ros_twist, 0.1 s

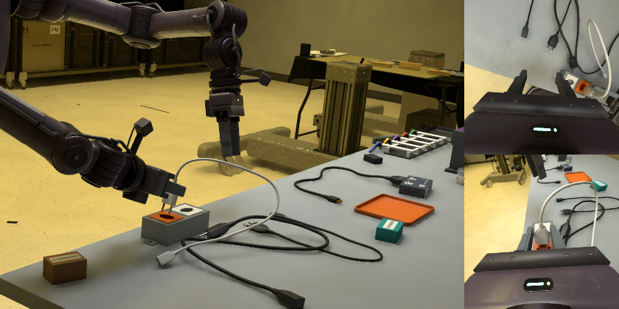R 527 133 901, 15 91 -39, 99 -16 0, 34. L 558 328 945, 26 -14 -96, 17 -97 18, 60. Camera 1183 -1035 1318, -40 88 -25, 90 43 9

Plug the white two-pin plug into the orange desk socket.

right_twist: {linear: {x: 0.002, y: 0.001, z: -0.044}, angular: {x: 0.00, y: 0.00, z: 0.00}}
right_gripper: {position: 0.000}
left_twist: {linear: {x: 0.000, y: 0.000, z: 0.000}, angular: {x: 0.00, y: 0.00, z: 0.00}}
left_gripper: {position: 0.060}
